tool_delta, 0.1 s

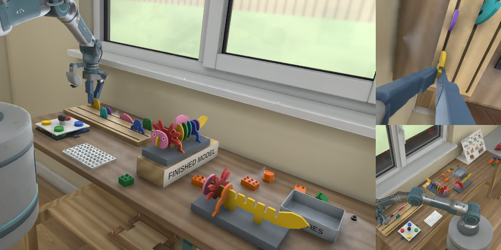R -406 430 1338, 0 100 0, -59 0 -80, 5. Base. Camera 481, 4 35 94, 100 -10 0

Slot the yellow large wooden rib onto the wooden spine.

R500500497500500500495 B500500500
